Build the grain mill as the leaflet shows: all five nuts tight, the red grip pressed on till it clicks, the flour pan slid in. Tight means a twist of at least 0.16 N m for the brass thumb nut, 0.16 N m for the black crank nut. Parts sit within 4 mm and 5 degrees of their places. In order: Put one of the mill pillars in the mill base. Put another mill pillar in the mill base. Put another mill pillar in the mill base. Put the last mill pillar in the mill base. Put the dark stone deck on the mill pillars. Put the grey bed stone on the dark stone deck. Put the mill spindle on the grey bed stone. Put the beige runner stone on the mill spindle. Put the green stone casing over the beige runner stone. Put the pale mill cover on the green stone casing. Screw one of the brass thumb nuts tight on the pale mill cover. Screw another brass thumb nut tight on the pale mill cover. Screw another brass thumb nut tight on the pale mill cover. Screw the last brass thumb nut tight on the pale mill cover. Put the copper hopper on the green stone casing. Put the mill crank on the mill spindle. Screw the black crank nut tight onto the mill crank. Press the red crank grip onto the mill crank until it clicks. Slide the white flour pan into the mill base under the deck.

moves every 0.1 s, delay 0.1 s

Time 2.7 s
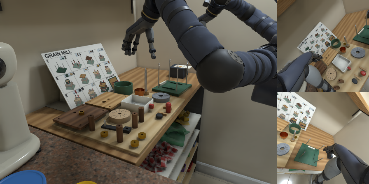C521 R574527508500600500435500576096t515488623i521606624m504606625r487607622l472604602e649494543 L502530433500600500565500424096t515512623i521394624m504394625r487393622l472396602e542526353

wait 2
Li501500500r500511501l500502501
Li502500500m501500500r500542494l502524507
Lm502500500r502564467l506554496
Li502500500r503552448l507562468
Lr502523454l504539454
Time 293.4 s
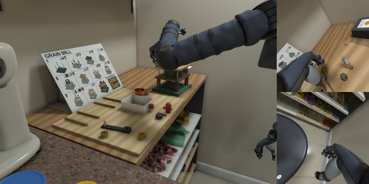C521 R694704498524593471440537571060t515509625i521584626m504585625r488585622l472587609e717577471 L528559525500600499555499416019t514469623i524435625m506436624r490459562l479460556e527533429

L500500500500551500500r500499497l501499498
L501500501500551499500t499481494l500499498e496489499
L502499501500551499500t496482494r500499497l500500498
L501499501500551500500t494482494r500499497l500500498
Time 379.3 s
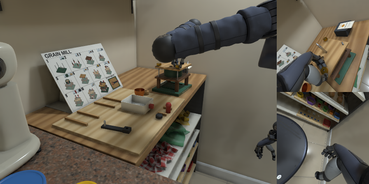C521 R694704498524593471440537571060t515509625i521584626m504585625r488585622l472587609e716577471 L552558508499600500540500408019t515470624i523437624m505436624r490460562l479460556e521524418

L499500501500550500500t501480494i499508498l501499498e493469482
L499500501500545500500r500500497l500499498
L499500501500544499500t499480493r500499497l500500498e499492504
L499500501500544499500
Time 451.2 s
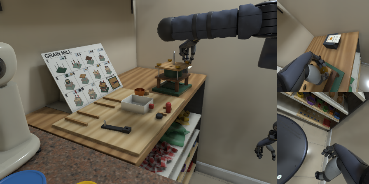C521 R694704498524593471440537571060t515509625i521584626m504585625r488585622l472587609e717577471 L572558536499600499529499404019t518469624i524436625m506435625r490460562l479461557e528510449

L499499500500545499500t499482494r500500497l500500498
L499499500501542499500t498483495i499508498m499510497l500500498
L499499501501541499500t498484495i498507498m499509497r500499497l500500498
L499499501500541499500t498485495l500499498
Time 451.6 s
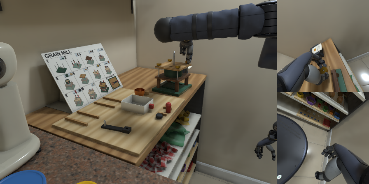C521 R694704498524593471440537571060t515509625i521584626m504585625r488585622l472587609e717577471 L572558535499600499462499408018t517470624i524437625m507435625r490460559l479461554e525510443

L499499501500542499500t498487496i499505498m500507497r500499498e510505519
L499499502500545499500t498488496r500499499l500499499
L499499502500548499500r500499499l500499499
L500499502500551499500t498487496i499505499r500499499e527499541
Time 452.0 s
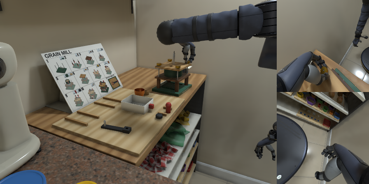C521 R694704498524593472440537571060t515509625i521584626m504585625r488585622l472587609e717577471 L571559535499600499415499448019t517470624i524437625m506435625r490459557l479460552e529513450

L501499502500552499500t498489497m500506498
L501499502499535499500t499496499i500502499m500502499
L502499502499514500500t500501500i500499500m500499500r500501501l500501501
L502499501500503500500t500502500i500498500m500498500
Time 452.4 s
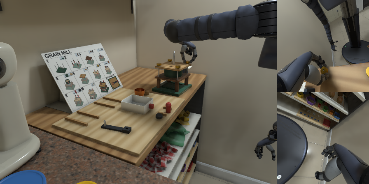C521 R694704498524593471440537571060t515509625i521584626m504585625r488585622l472587609e716577471 L571559536500600499401500511020t517471624i524437625m506435625r490458556l478459551e540512465

Lt499502500i500497500m500497500
hold
L501500501500498500500i500499500m500499500
L501500500500479500500
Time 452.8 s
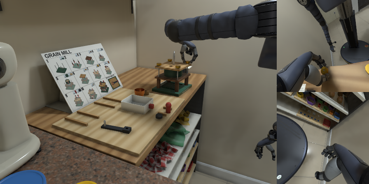C521 R694704498524593471440537571060t515509625i521584626m504585625r488585622l472587609e716577471 L571558536500600500401500514026t518474624i524434625m506432625r490459557l478460552e541512466

L500500499500458500500t499499499e472503466
L499500498500448500500t499498499
L499499499501447500500
L501499500501452500500t499500500r500500502l501500502e480488468
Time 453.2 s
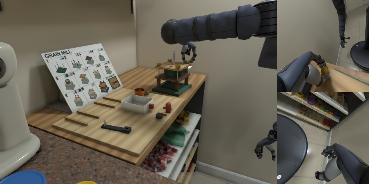C521 R694704498524593471440537571060t515509625i521584626m504585625r488585622l472587609e716577472 L571559536499600499407498463026t517474624i524434625m506432625r490459557l478460552e532513454

L502499501501457499500
L501500500501460499500i500499500r500500503
L500500499500461500500l500500502e495494491
L500499499500461500500e500510498
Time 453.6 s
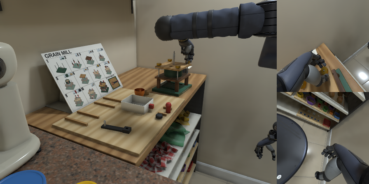C521 R694704498524593471440537571060t515509625i521584626m504585625r488585622l472587609e716577472 L571559536500600499444499417026t516474624i524434625m506432625r490459559l479460554e525508444

L501500500500459500500r500500502e506527505
L500500501500453500500l500500502e511525514
L500500501500448501500r500500502
L501500501500446501500
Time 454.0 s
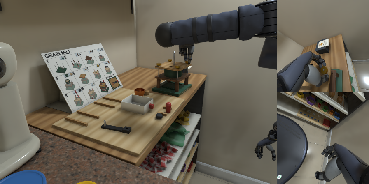C521 R694704498524593472440537571060t515509625i521584626m504585625r488585622l472587609e716577472 L571558535501600499510499401026t516474624i524433625m506432625r490459562l478460556e527515445

L501500501500445501500t499497500i500504500m500505500r500501504l501501503e525498540
L500500500499444501500e529494542
L500500500499454501500t499497500i500504500e526495534
L500500500499495501500i499501500m500502499
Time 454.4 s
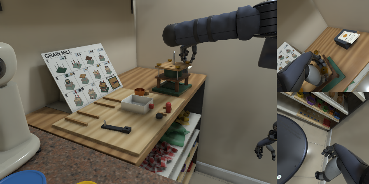C521 R694704498524593471440537571060t515509625i521584626m504585625r488585622l472587609e716577472 L571558536501600500580500439023t515472624i524435625m506435626r491460565l479461559e537516460

L500501499499535501500t501489497i499504499m499507497r500499498l500499498
L499500497499552500500t502481494i499508497m499511495r500500497l500500497e472493464
L499500497499555500500t502480493i499509497l501500497
L499500499500553500500t499481494i498510497m500512496r500500497l501500497
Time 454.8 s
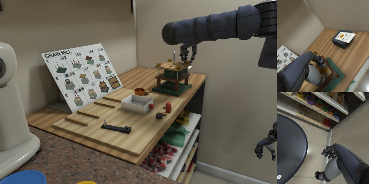C521 R694704498524593471440537571060t515509625i521584626m504585625r488585622l472587609e716577472 L572558536500600499559500419018t517470624i524437625m506435625r491460564l479461558e533513455

L499500499500551499500i498510497r500500497e483495470
L498499499500547499500m500512496l500500498
L498499500500544499500t498482494i499509497r499500497l500500498
L498500500500542499500t498485495i499507498m500510496l500500498
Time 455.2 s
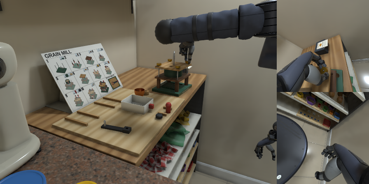C521 R694704498524593471440537571060t515509625i521584626m504585625r488585622l472587609e716577472 L572558536499600499488499401017t518469624i523438625m506436625r491460561l479461555e526511444

L498500501500542499500t497486496i499506498m500509496r500499497l500499498
L499500501500542499500t497487496r500499498l500499498
L499500501500545499500t497487496i499505498m500508497r500499498
L499500501500550499500t497487496r500499499l500499499
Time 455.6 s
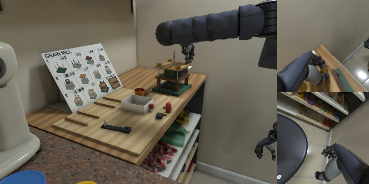C521 R694704498524593472440537571060t515509625i521584626m504585625r488585622l472587609e716577471 L572558535499600499432499427018t517470624i523438625m506436625r490459558l479460552e527514446

L499500502500553499500r500499499l500499499
L500500502499555499500t496487496e531489544
L501499502499544499500t496486496i499506499r499499499
L501499502500522499500t497485495m499509496r499499499
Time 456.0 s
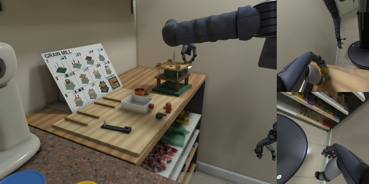C521 R694704498524593472440537571060t515509625i521584626m504585625r488585622l472587609e716577472 L571559535499600500400499495018t517470624i523438624m507436625r490458557l478459551e537514461

hold
Lt496485495m499508497
Lt496487496m500508497r500499500
Lt498493498i500503499m500504498
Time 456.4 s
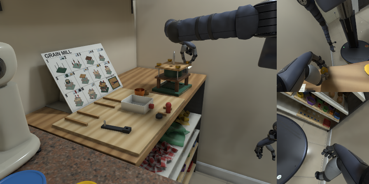C521 R694704498524593472440537571060t515509625i521584626m504585625r488585622l472587609e716577472 L571558535500600500401500514018t517470624i523438625m506436625r490458556l478459551e540513466

Lt501500500i501500500m500501500r500501500
Lt500501500i500498500m500499500r500501500
Lt500502500i499497500m500497500
Lt499502500i499497500
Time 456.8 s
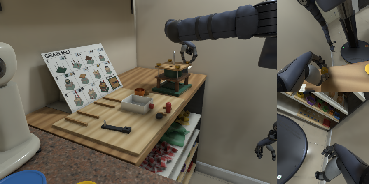C521 R694704498524593472440537571060t515509625i521584626m504585625r488585622l472587609e716577472 L571558535500600500401500514020t518472624i524438625m506435625r490458556l478459551e541512466

hold
L501500500500489500500
L500500500500468501500
L499500499500453500500t499499499e470502461
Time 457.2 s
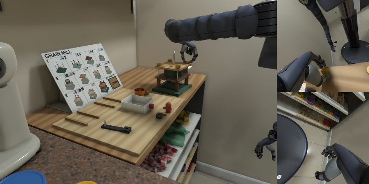C521 R694704498524593471440537571060t515509625i521584626m504585625r488585622l472587609e716577472 L572558536500600500400500507026t518475624i523434625m506433625r490458556l478459551e539513464

L499499498500448499500
L500499499501450500500t500499500
L501499500501454500500
L502499501501458500500
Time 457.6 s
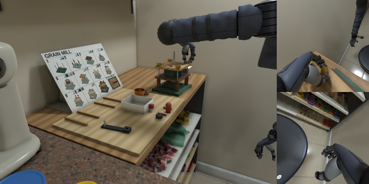C521 R694704498524593472440537571060t515509625i521584626m504585625r488585622l472587609e716577472 L571559536499600499421498439025t517474624i523434625m506433625r490458556l478459551e528512449

L501500500501459499500
L501500499500460499500e498505494
L501500499500458500500e505527502
L500501501500453501500e510528511
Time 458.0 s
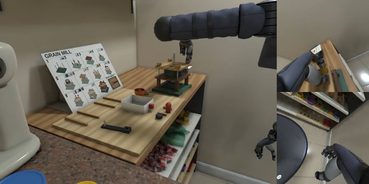C521 R694704498524593471440537571060t515509625i521584626m504585625r488585622l472587609e716577472 L571558536500600499470499405025t517474624i523434625m506433625r490458556l478459551e525510443

L499500501500448500500
L500500501500447500500
L500500501500447501500t498496500i501500500m500505500r500502510l501502509
L500500500499447501500e528504539
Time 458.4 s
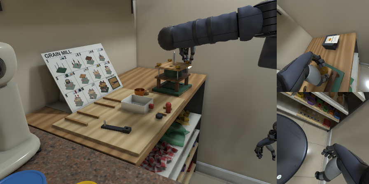C521 R694704498524593471440537571060t515509625i521584626m504585625r488585622l472587609e716577472 L571558536501600500542499409026t517474624i523434625m506432625r490458556l478459551e530518450

L500500500499467501500t498500500m501500500r500501508e517496525
L501501500499510501500t501493498i499504499m500503498r500499501l500500501
L500501499499542501500t502485495i498508498m500507496r500500497l500500497e477492471
L498500497499554500500t502479493i498511497m499510496r500500497
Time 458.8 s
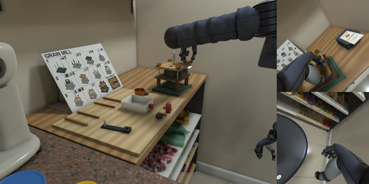C521 R694704498524593471440537571060t515509625i521584626m504585625r488585622l472587609e716577472 L572559537500600500572500431023t515472624i524434625m507434625r490460566l479461560e536518458

L498499498499554500500r500500497
L498499499500550500500t498481494i499509497m500511496r500500497l501499498
L498499500500547499500t497482494i499510497l501499498
L498499500500545499500r500500497l501499498
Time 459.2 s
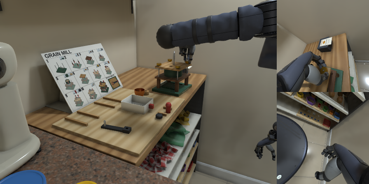C521 R694704498524593471440537571060t515509625i521584626m504585625r488585622l472587609e716577472 L572559536499600499503499400018t518469623i523437625m506435625r490460562l479460556e527516445

L498499500500544499500i499508498r500499497l500500498
L498499501500544499500
L498499501500545499500t497483494i499507498m499509497r500499498l500500498
L499499502500543499500t497484495r500499498l500499498
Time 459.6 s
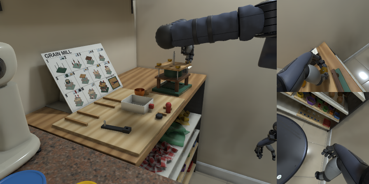C521 R694704498524593472440537571060t515509625i521584626m504585625r488585622l472587609e716577472 L572559535499600499441498419018t517469624i524438625m507435625r490459559l479460554e527516445

L500499502501528499500i499506498
L500499502501511499500t496485495m500508497r500499499
Lt496485495i499505498m500507497r499499499l500499499
Lt496486495
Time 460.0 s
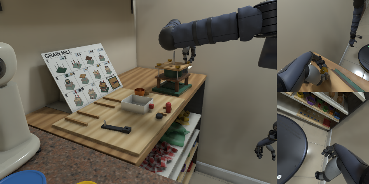C521 R694704498524593472440537571060t515509625i521584626m504585625r488585622l472587609e716577472 L571559535500600500413499450018t517470624i524438625m506436625r490458557l478459552e530518450

Lt497489497i499504499m500505498r500499499
Lt499496499i500501500m500502499r501500500
Lt500501500i500499500m500499500l500501501
Lt500502500i500498500m500498500r500501501
Lt500502500i500497500m500498500
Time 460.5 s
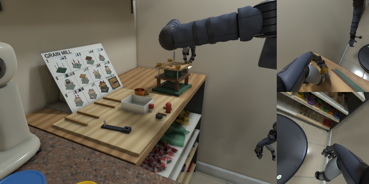C521 R694704498524593472440537571060t515509625i521584626m504585625r488585622l472587609e716577472 L571559535500600500413500450020t517471624i524437625m507434625r491458556l478458551e530518450

Li500498500
L500500500499497500500e498495498
L500500500499481500500
L500500500500464500500
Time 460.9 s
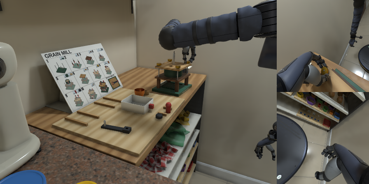C521 R694704498524593471440537571060t515509625i521584626m504585625r488585622l472587609e716577472 L571559536500600499414499449025t517474624i524435625m507433625r490459557l478459552e530517451

L500500499501457500500
L501499499501457500500e494502487
L502500500500457500500e502520495
L501500501500453500500e510531504
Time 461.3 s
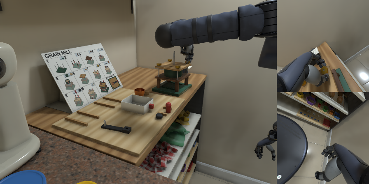C521 R694704498524593472440537571060t515509625i521584626m504585625r488585622l472587609e716577472 L571559536499600499450499414025t517474624i524434625m507433625r490459557l478459552e526516443

L500500501500448500500t498497500i500501500m500503500r500501509l501502508
L499500500500446500500i500499501m500501500l501502507
L500500500500450501500t499491498i499503500m499504499r500500506l501501505
L501500500500486501500t502483495i499507498m499507497r500499498l500499498
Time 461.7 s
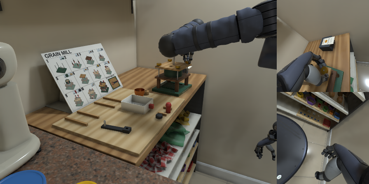C521 R694704498524593471440537571060t515509625i521584626m504585625r488585622l472587609e716577472 L571558536501600499529499404024t515472624i524434625m507434625r490460564l479461558e531525448

L501500501499528501500t503478493i499510497m499509496r500500497l501500497
L498500499499547500500t502480493i499508497m500510496r500500497l501500497
L498500499500550499500t501479493i499508498m500510497r500500497l501499498e486487481
L499500501500548500500t500480493l500499498
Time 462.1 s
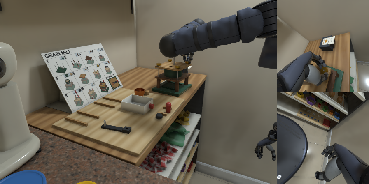C521 R694704498524593471440537571060t515509625i521584626m504585625r488585622l472587609e716577472 L572559536500600499511499401018t516469624i524436625m506435624r490459562l479461556e530525446

L499500501500547500500m500511496r500500497l500500498
L499500501500547499500m500510496l500500498
L499500501500548499500t499481494r499499497l500499498
L500500501500546499500
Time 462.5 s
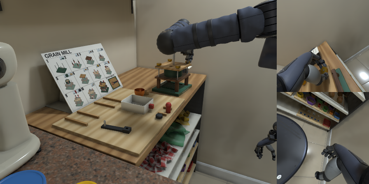C521 R694704498524593471440537571060t515509625i521584626m504585625r488585622l472587609e716577471 L571559535499600499451499413018t516469624i524437625m506435625r491459559l479460554e528521444

L501500502500531499500t498482494i498507498m500509497l500499499
L501500502500513499500t497483494r500499499l500499499
Li499507498m500507498
Lt495483495r500499499
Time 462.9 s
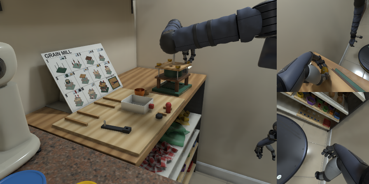C521 R694704498524593471440537571060t515509625i521584626m504585625r488585622l472587609e716577472 L571558536500600500414499450019t519470624i523436625m506436625r490458557l478458552e532522451

L501500501t495486496i500505498m500505498
Lt498495498i499502499m500502499
Lt500501500i499499500m500499500
Lt500502500i499498500m500498500
Lt500502500i500497500m500497500
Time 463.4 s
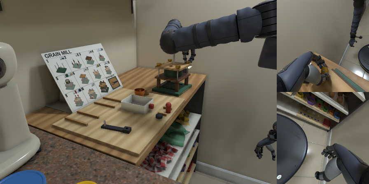C521 R694704498524593471440537571060t515509625i521584626m504585625r488585622l472587609e716577472 L571558536500600500414500450021t519471624i523436625m506436625r490457556l478458551e532522451

Li500498500m500498500
L500500500500498500500
L500500500500482500500t499499500
L500500500500463500500
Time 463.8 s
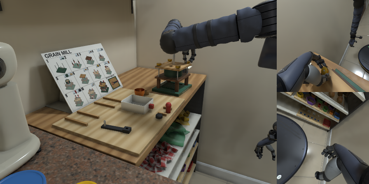C521 R694704498524593471440537571060t515509625i521584626m504585625r488585622l472587609e716577471 L571558536500600500414500449026t519474624i523433625m506433625r490457556l478458551e532522451

L500500499500455500500
L501500499500454500500e497511487
L501500500500453500500t499500500r500502502l500501502e509531496
L501500500500450500500e514530505
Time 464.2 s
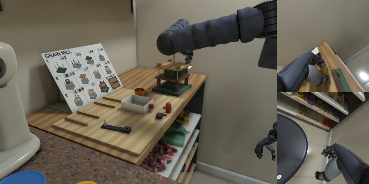C521 R694704498524593472440537571060t515509625i521584626m504585625r488585622l472587609e716577471 L571559536499600499458499409025t518473624i523433625m506433625r490457556l478458551e528523443

L500500501500448500500t497496500i501503500m500504500r500502510l501503508
L500500501500446501500
L500500500500455501500i501503500
L501500500500495501500t501495498i500501499m500501499r500500502
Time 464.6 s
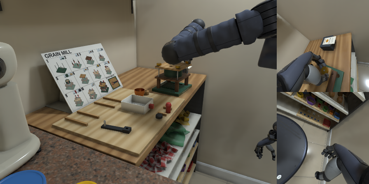C521 R694704498524593471440537571060t515509625i521584626m504585625r488585622l472587609e716577472 L571558536500600500533499406022t515472625i524435625m506435625r490460564l479461558e535532449

L501501500499534500500t504486496i499504499m500505498r500499498l500499498
L499501498499551500500t505480494i498506498m500507497r500500497l501500497
L499500499500553500500t502487497i499503500m500506498r500500497l501500497e485488483
L500500500500551499500t498487496i499505499m500508497r500500497l501500497
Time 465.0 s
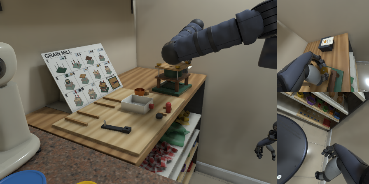C521 R694704498524593472440537571060t515509625i521584626m504585625r488585622l472587609e716577472 L571559536500600499506499400019t519469624i524436625m506435625r490459564l479461558e532531445

L500500501499549499500t495486496i499508498m500509497r500500497
L499500501500549499500t494484494i499509497m500510496r500500497l500500498
L499500500500550499500t492484494r500500497l500500498
L498499501500539499500t490485494i500504498l500500498
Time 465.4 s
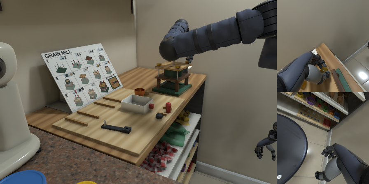C521 R694704498524593471440537571060t515509625i521584626m504585625r488585622l472587609e717577471 L572559536499600499444499417016t524467624i523437625m506436625r490460561l479461555e531528446

L498499503500520499500t488489496i500502499r500499497l500499498
Lt493487495i500504499m500508497
hold
Lt492487496r500499499l500499499
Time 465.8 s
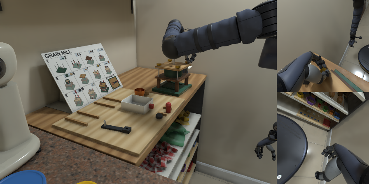C521 R694704498524593472440537571060t515509625i521584626m504585625r488585622l472587609e717577471 L572559535500600500413500450010t525464622i523440623m506437624r490459558l479460552e534527451

Lt492490497i499502500m500506498l500499500
Lt493500500i500496501m500500499r500500503l500500503
Lt491511502i500490502m500493501r499499505l500501504
Lt491515502i501489501m500491501r500501507l501502506
L498499502t489516502i500491501m500491501l500501504
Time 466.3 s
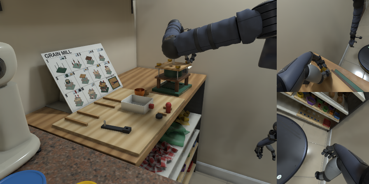C521 R694704498524593472440537571060t515509625i521584626m504585625r488585622l472587609e717577471 L572559535500600500413500450015t526465623i523436625m506435624r490459560l478460554e534527451

Lt490511500i500496500m500496500r500500502l500501504
Lt496503500r500500502l500500502
Lt499499500
hold
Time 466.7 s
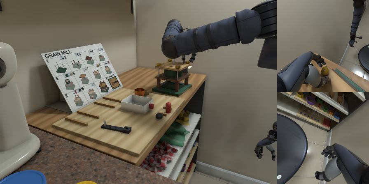C521 R694704498524593471440537571060t515509625i521584626m504585625r488585622l472587609e717577471 L571558536500600500413500450039t514481624i524428625m506427625r490459564l478461559e534527452

hold
hold
hold
L500495500
L500486500
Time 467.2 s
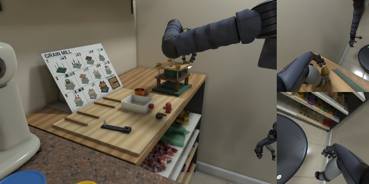C521 R694704498524593471440537571060t515509625i521584626m504585625r488585622l472587609e717577471 L571558536500600499413500450036t514479625i524428625m506427625r490459565l478461559e534527452

L498475497500498500500t501502500i500498500m500498500e494484499
L494465491500495500500e490482493
L488468480500491500500t500507500i500493500m500493500e485487480
L480483468500486500500
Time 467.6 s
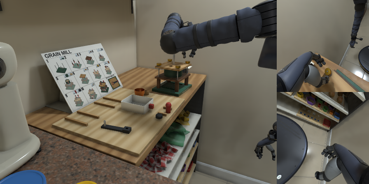C521 R694704498524593471440537571060t515509625i521584626m504585625r488585622l472587609e716577472 L570548534500600500415500447039t515480625i524426625m506426625r490459565l478461559e531521451

L473498460500483500500t500507500i500493500m500494500
L470508458500483500500t500507500i500493500m500494500
L468512459500485500500t500506500i500494500m500494500
L466511461500487499500t500505500i500495500m500494500
